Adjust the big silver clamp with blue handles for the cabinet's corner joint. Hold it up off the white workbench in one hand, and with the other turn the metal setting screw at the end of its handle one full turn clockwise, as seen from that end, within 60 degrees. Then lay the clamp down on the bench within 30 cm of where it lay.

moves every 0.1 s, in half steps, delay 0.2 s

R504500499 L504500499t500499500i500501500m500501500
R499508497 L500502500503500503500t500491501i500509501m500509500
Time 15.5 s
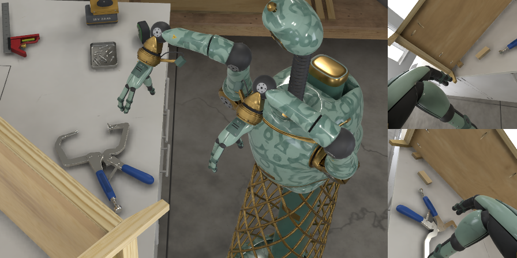C547 R471813562500600500428500431081t513490603i518589604m503590605e537773562 L528802504500600500572500569081t513510603i518411604m503411605e591777492

R490520492499498497500 L494508498510498508500t500489501i500513501m500512500
R481534489499496496500 L489512496515496512500t500485501i500514501m500512500
R475544485499498496500 L484514492520494515500t500488500i500512500m500512500
R472550482499498496500 L479516493523494519500t500488500i500511500m500512500
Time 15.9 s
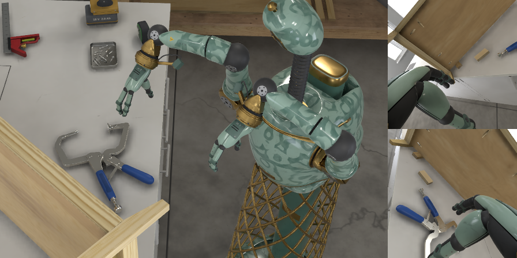C547 R469816561502600500429501430081t513490603i518589604m503590605e535774562 L527803504496600505571499570068t513501604i518421605m504420605e591777491

R470552481 L481516493523494519500t500494500i500509500m500512500
R470552481499502497500 L481518493523492519500t500490500i500504500m500503500
R470552481 L481518493525492519500t500497500i500503500m500503500
R470550481500504500500 L481518493525492519500t500499500i500502500
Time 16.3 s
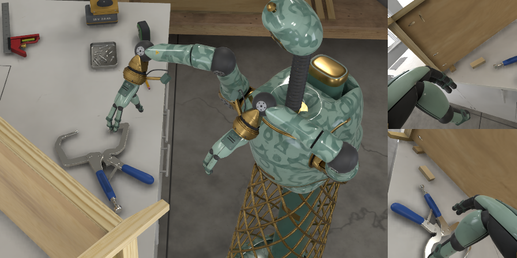C547 R463826557505600500430503429081t513490603i518589604m503590605e527776561 L522806503484597520569496573045t513490605i518433606m504432605e592780485

R470550481501506503500 L483518494525490519500t501489498i500510498m500507499
R471550479501508503500 L484518492523490519500t500500499i500501500m500501500
R471548479501512503500 L482518492523490519500t500501500i500498500
R472544482501512504500 L483516494524490517500t499504501
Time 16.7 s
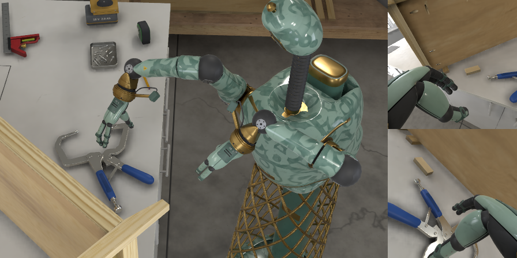C547 R455840552506600500427504432081t513490603i518589604m503590605e519780558 L516811502467587538564491577031t513482604i518440605m504437605e594785479

R476538483501512504500 L487514495521490513500
R481530487501510504500 L491512497515492512500
R486524491501508504500 L492510497513494511500
R491514495499506504500 L496506499508496507500m500501500
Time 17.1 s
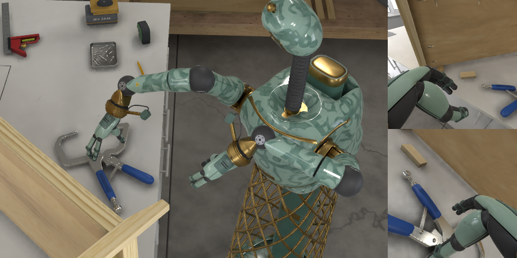C547 R448849548504600500421503439081t513490603i518589604m503590605e513785554 L511814500455575548559485579037t513485605i518436605m504435605e595789475

R499506497499504502500
hold
L504500501500500500500
hold
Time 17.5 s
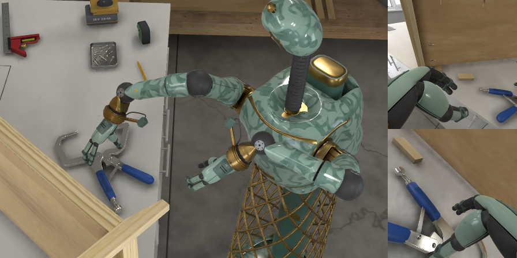C547 R446852547502600500419502442081t513490603i518589604m503590605e512787553 L510815500450571551558483580037t512485605i518436605m504436605e596790474

hold
hold
R504498501 L504500499
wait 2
R504500499
R504512499
R504524501
R504530501
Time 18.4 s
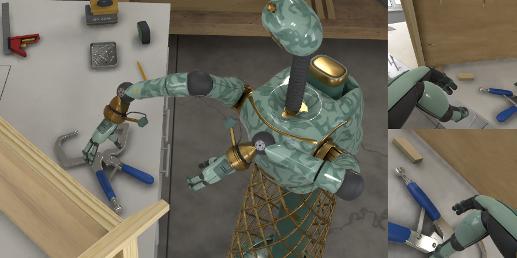C547 R446852547502600500419501442081t513490603i518589604m503590605e512787553 L510815500451571551558483580037t512485605i518436605m504436605e596790474

R504534501e484510505
R504532501e484510505
R504524501
R504520501
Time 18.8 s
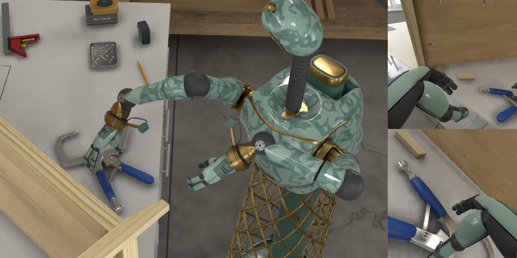C547 R446858547502600500419502442081t513490603i518589604m503590605e510789553 L510815500451571551558483580037t512485605i518436605m504436605e596791474

R504514501
R504508501
hold
hold
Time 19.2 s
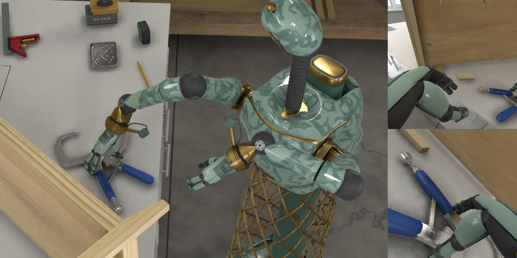C547 R446863547502600500419502442081t513490603i518589604m503590605e508790553 L510815500451571551558483580037t512485605i518436605m504436605e596791474

Rt500504501i500496501m500496500
Rt500512501i500488501m500488500
Rt500511501i500488501m500488500
Rt500506500i500501500m500494500
Rt500505501i500497501m500499500
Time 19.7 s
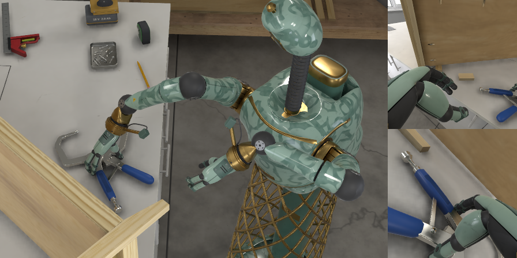C547 R446863547502600500419502442079t513494604i518585605m503585605e508790553 L510815500451571551558483580037t512485605i518436605m504436605e596791474

Rt501519501i499488501m500496500
Rt501531500i499477501m500490500
Rt502535498i499476500m500488500
R503498499t502535497i500476500m500487499
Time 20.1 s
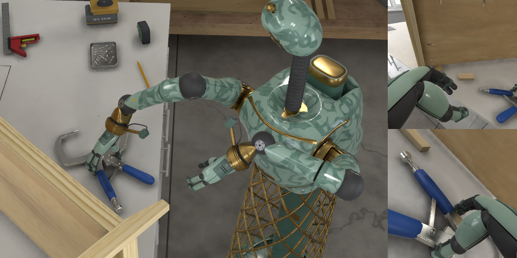C547 R446863547502600500419502442071t513498605i518582606m503581605e508790553 L510815500451571551558483580037t512485605i518436605m504436605e596790474

hold
hold
hold
hold
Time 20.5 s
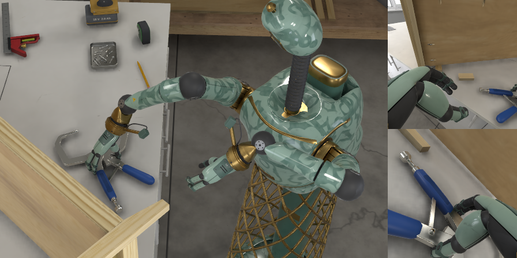C547 R446863547502600500419502442068t512499605i518581606m503580605e508790553 L510815500451571551558483580037t512485605i518436605m504436605e596791474

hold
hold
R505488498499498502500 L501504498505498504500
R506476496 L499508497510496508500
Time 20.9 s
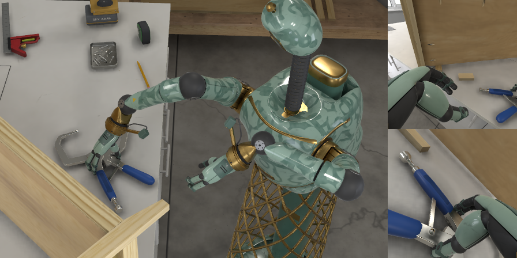C547 R446863547502600500419502442068t512499605i518581606m503580605e508790553 L510815500451571551558483580037t512485605i518436605m504436605e596791474

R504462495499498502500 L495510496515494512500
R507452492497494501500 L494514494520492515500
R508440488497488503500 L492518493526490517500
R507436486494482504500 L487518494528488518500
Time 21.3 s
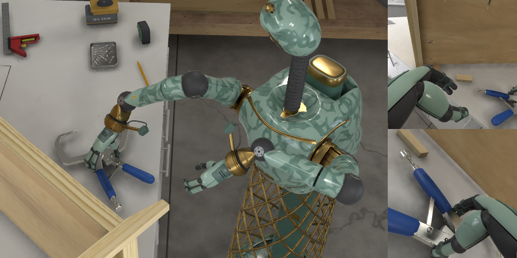C547 R446860546501600499419501441067t512500605i518580606m503580605e510789553 L508816499446564554557481580037t512485605i518436605m504436605e597792472

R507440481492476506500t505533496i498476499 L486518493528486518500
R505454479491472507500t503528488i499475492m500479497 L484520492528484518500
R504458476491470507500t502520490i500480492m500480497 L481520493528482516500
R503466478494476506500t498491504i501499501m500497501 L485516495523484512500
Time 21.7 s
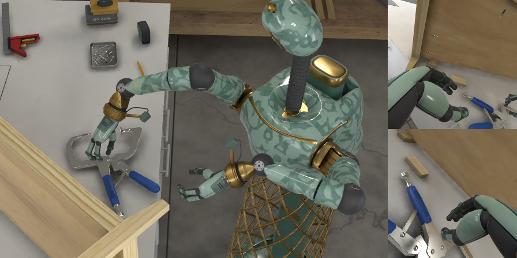C547 R447845542498600494430494429018t515532602i517557605m503568604e513784556 L504820498432542560552470580037t512485605i518436605m504436605e597797469

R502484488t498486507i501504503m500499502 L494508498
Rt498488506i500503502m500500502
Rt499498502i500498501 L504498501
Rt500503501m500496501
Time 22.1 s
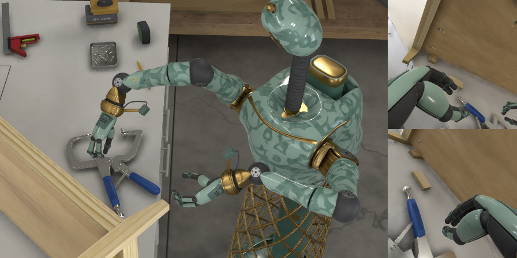C547 R447840537496599490441490420010t513531603i518551605m503557605e513783558 L501822496424529558547463580037t512485605i518436605m504436605e595802467

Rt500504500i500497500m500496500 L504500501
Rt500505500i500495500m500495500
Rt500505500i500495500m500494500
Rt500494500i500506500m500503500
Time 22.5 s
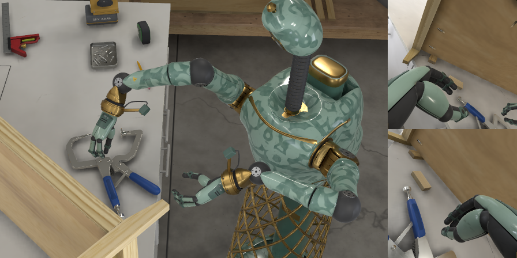C547 R447840538496599490441490420005t513532605i518548605m503551605e513783558 L501822497424529558547464580037t512485605i518436605m504436605e595802467

R504502501501502498500t500482500i500516500m500513500
R504504501499506497500t500475500i500521500m500520500
R501508503499508496500t500471499i500526500m500522500
R501510503499508496500t500472499i500528499m500524500
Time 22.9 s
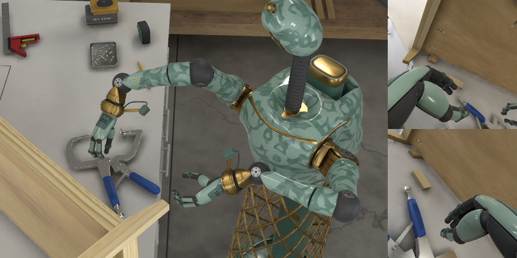C547 R447840538496599490440490421018t513525605i518555606m503556605e513783558 L501822497424529558547464580037t512485605i518436605m504436605e595802467

R503510503499510496500t500479499i500522499m500523500
R503510503500512494500t500486498
R503510503498510493500i500505499
R505510504498510495500t500497499
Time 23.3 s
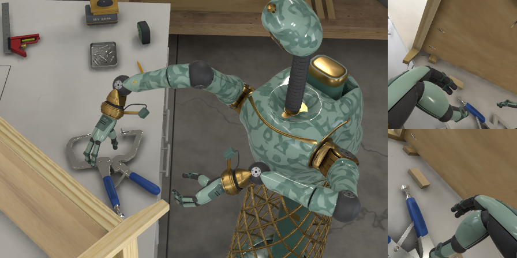C547 R447842538499599490434492426079t513494604i518587605m503584606e513784557 L501822497424529558547464580037t512485605i518436605m504436605e595802467

R504512506499512496500
R505512504499510496500
R507512504498510495500
R507510504498510493500
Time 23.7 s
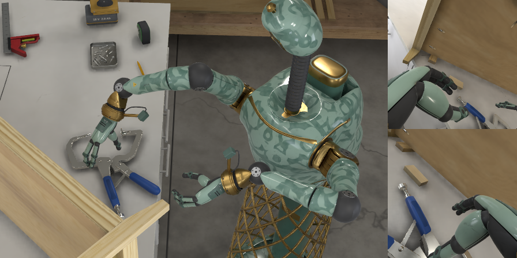C547 R447845539503599489427494432081t513490603i518589604m503589606e512785556 L501822497424529558547464580037t512485605i518436605m504436605e595802467

R506510506500510494500
R508512507499512496500
R510512508499512497500
R511510506498512495500
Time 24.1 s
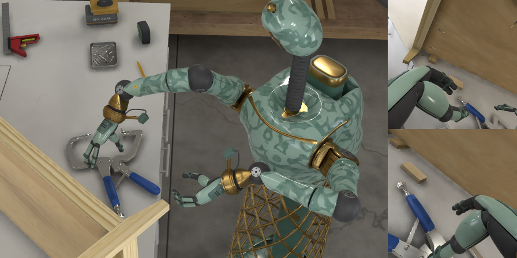C547 R448847540507599487422497438081t513490603i518589604m503589606e512785555 L501822497424529558547464580037t512485605i518436605m504436605e595802467

R511510506498510495500
R510512508499510497500
R512510508499510497500
R512510508499508496500
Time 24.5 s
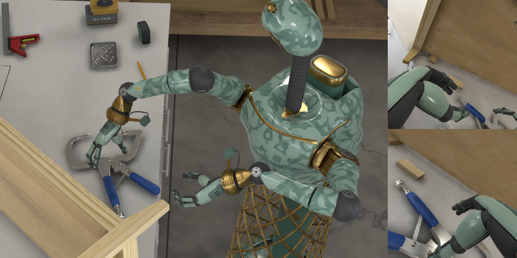C547 R450850541509599485417499445081t513490603i518589604m503589606e513785555 L501822497424529558547464580037t512485605i518436605m504436605e595802467

R511508506499506497500
R509506505498506499500
hold
hold
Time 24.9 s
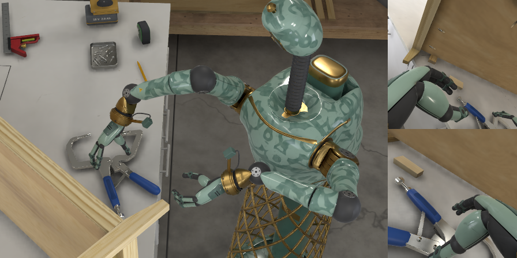C547 R452852542510598484413500450081t513490603i518589604m503589606e514785554 L501822496424529558547464580037t512485605i518436605m504436605e595802467

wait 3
R503500503
hold
hold
R502504501
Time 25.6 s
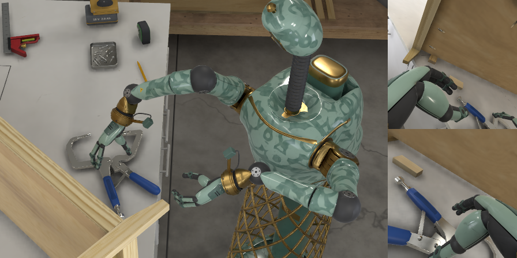C547 R452852542510598483413500451081t513490603i518589604m503589606e514785554 L501822496424529558547464580037t512485605i518436605m504436605e595802467

R503518499
R503534497498502499500
R503540497
R505538498
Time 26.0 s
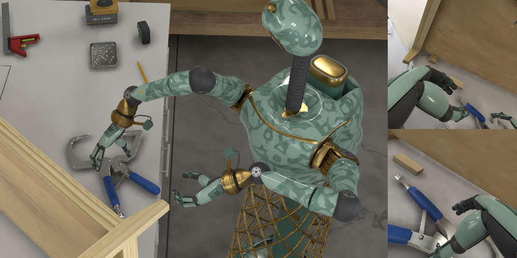C547 R452855542510598483413500451081t513490603i518589604m503589606e514785554 L501822497424529558547464580037t512485605i518436605m504436605e595802467

R504530499
R504522499
hold
R504502501
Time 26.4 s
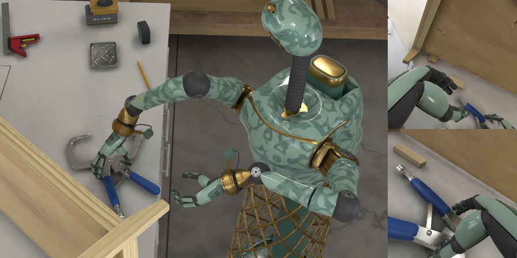C547 R452863541510598482413500451081t513490603i518589604m503589606e511788553 L501822496424529558547464580037t512485605i518436605m504436605e595802467

hold
Rt500510501i499492501m500492499
Ri499488501m500489499
Rt500509501i500488501m500489500
Rt500507500i500502500
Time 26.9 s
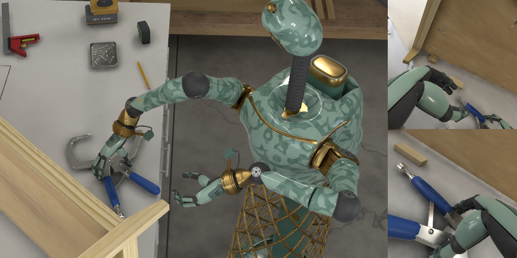C547 R453864541510598482413500451078t513494604i518585605m503585605e510789553 L501822497424529558547464580037t512485605i518436605m504436605e595802467

Rt500510501i500497501m500498500
Rt501523500i499487501m500495500
Rt502534498i499476501m500489500
Rt502536496i499476500m500487499
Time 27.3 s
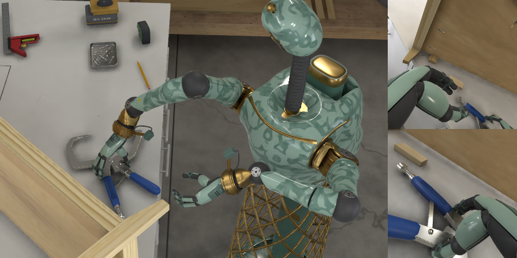C547 R453864541510598482413500451071t513498604i518582605m503581605e510789553 L501822497424529558547464580037t512485605i518436605m504436605e595802467

Rt502537496i500476500m500487499
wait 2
R503486499500498500500 L499508502503496503500
R503470499 L495516502508492507500
R501452496499494502500 L492520504511490510500
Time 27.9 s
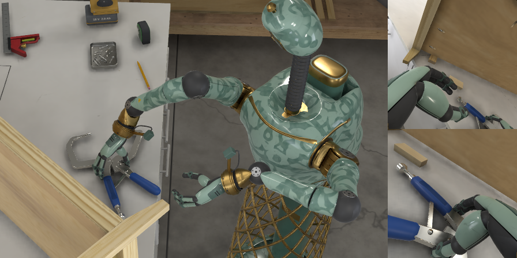C547 R453863541510598483413501451068t512500604i518581606m503580605e510789553 L501822497424529558547463580037t512485605i518436605m504436605e595802467

R503436492499486502500 L492522506515488512500
R503432491499478502500 L494522506519486511500
R504436489497470503500t504536495 L494520506520486509500
R501440485497466503500 L492518506519488507500
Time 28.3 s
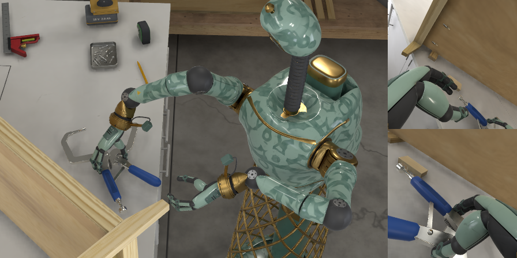C547 R452853540511598483417500444068t512500604i518581606m503580605e513786554 L497827497417517554543458580037t512485605i518436605m504436605e592807465

R498444482497466503500 L490516505520490505500
R498450480497466503500 L493510502520490503500
R501452479497466503500 L496506501521492501500
R502454475499466504500 L499504502522494499500
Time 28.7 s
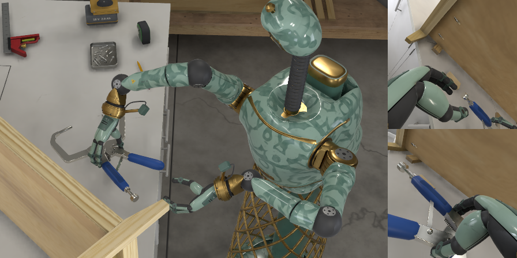C547 R451841536513598484434497425068t513500604i518581606m503580605e512784558 L495830498412505547538448577037t512485605i518436605m504436605e587814465

R501458473499466504500 L501500503522496497500
R500466475497470503500 L501498503521498495500
R500472477497474503500 L501496503516500495500
R500478481497478501500 L502494501514500496500
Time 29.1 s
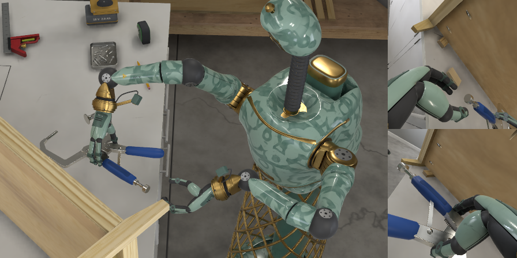C547 R450832531515598487456495411068t513500604i518581606m503580605e507785561 L493830498410499544534435568037t512485605i518436605m504436605e585816465

R503482486497484501500 L504494501512500496500
hold
R507494498499498502500
R508496501
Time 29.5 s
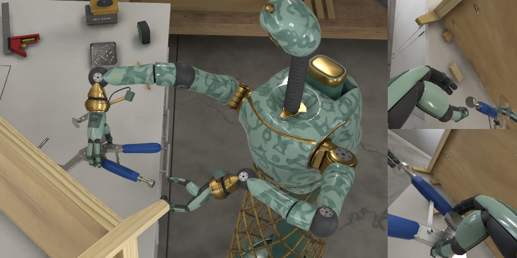C547 R449828527516598488469493405068t513500604i518581606m503580605e502789563 L493829498410498544531428561037t512485605i518436605m504436605e585815465

hold
L504500499
hold
R508498501
R510498501
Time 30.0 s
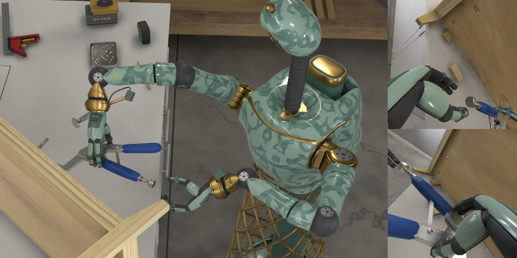C547 R449828527515598488470493405068t513500604i518581606m503580605e502789563 L493829498410498544531428561037t512485605i518436605m504436605e585814465

L506500500
hold
R508496503
hold
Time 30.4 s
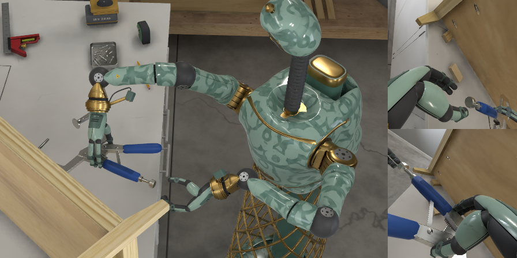C547 R450828527515598488470493405068t513500604i518581606m503580605e502789563 L493829498410498544531428562037t512485605i518436605m504436605e585814465

L497498503
L481496506501500498500
L471494511499500497500
L471496516
L476498515
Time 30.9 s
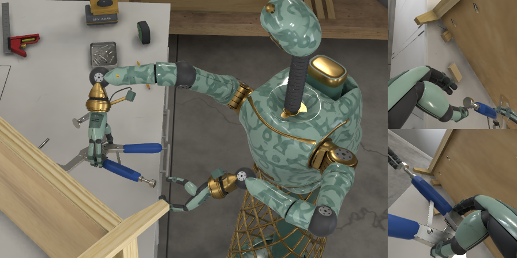C547 R450828527515598488470493405068t513500604i518581606m503580605e502789563 L491829498410499544531427561037t512485605i518436605m504436605e583814466

L482500511
L491500507
hold
L504498501
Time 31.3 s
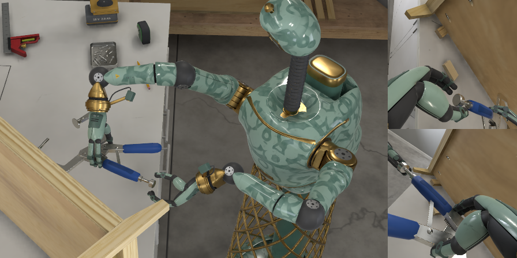C547 R450828527515598488470493405068t513500604i518581606m503580605e502789563 L484829501410500544530428562037t512485605i518436605m504436605e577813469

Rt501536495m501487499 Lt500496500i500503500m500503500
Lt500494500i500505500m500505500
Li500505500m500505500
Lt500495500i500505500m500505500
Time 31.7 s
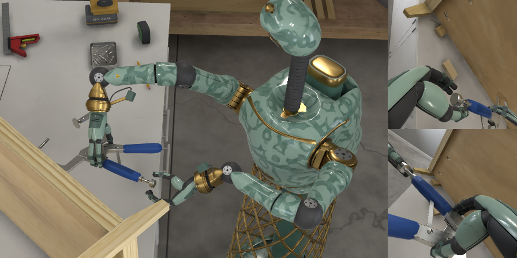C547 R450828527515598488470493405068t513500604i518581606m503580605e502789563 L483829501410500544530428562036t512485605i518436605m504437605e576813469

Lt500495500i500505500m500505500
Lt500495500i500505500m500505500
Lt500495500i500505500m500505500
Rt503536495i499476499 Lt500495500i500505500m500505500
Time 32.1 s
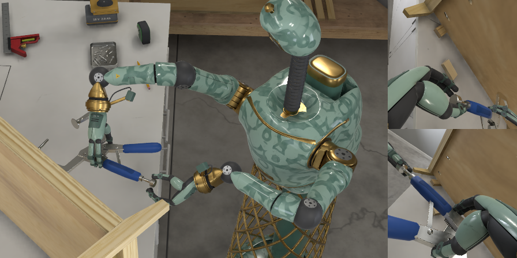C547 R450828527515598488470493405068t512500604i518581606m504580605e502789563 L483829502410500544530428562023t513478605i518443605m504443605e576813470

Lt500499500i500505500m500501500
Li500505500m500500499
Lt500500499i500506500
Li500506499
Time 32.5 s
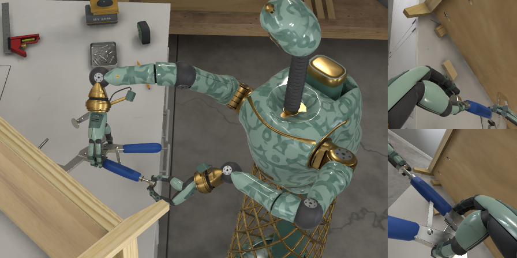C547 R450828527515598488470493405068t512500604i518580605m504580605e502789563 L483829502410500544530428562015t513475605i518449605m504446606e576813469

Lt500492498i500503498m500503499
Rt504536496i499476500m500487499 L506500502t501487497i500504498m500504499
Li500501499
Li500502499m500505498
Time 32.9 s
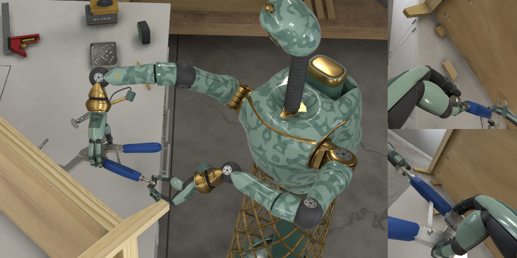C547 R450828527515598488470493405068t512500604i518580605m504580605e502789563 L483829501410500544530428562013t513475605i518454605m504446605e576813469

Lt499493498i499503499m500506498
Lt498499500i499500500m500505498
Li500499500
Rt506537496
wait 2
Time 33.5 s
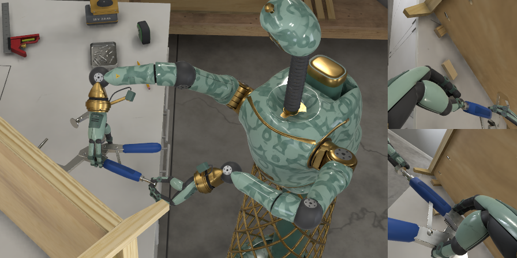C547 R450828527515598488470493405068t511499604i518580605m504580605e502789563 L483829502410500544530428562007t514470604i517455604m503446605e576813469

L506498502
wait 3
Lt499499499m500503499
Rt507537495m499488499 Lt500499500m500501500
Lt500501500i500498500m500499500
Lt500503500i500497500m500497500
Lt499505500i500495500m500496499
Lt499509500i500491501m500493500
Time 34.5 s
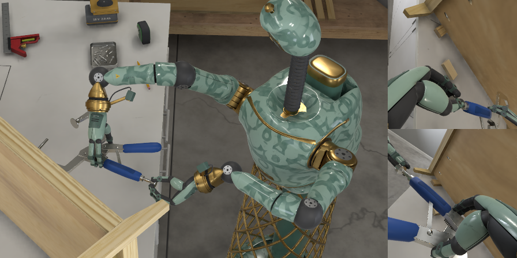C547 R450828527515598488470493405068t512499604i518580605m504580605e502789563 L483828502410500544530428562008t514470604i518455604m503446605e576813469

Lt499512500i500483501m500488499
Lt499510500i500482501m501489499
Li500485500m501494500
Li500494500m500501500
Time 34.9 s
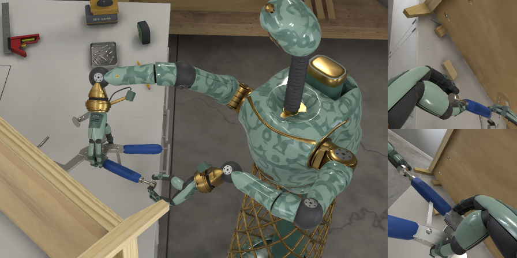C547 R450828527515598488470493405068t514499604i518580605m503580605e502789563 L483828502410500544531428562021t514477604i518447604m503439605e576813469

Rt500536496 Li500502500m500505500
Lm500505500
hold
Li500502500
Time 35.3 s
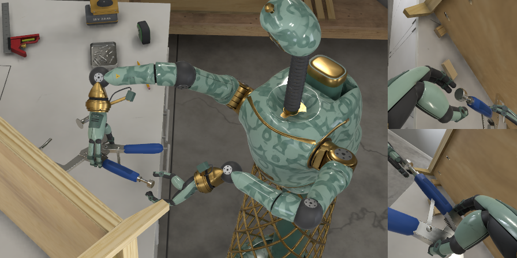C547 R450828527515598488470493405068t517500604i517581605m503579605e502789563 L483828502410500544531428562040t513485604i518432605m503433605e576813469

Rt500537496
L504502499
L503504497
Rt500537495m501488499 L501506496
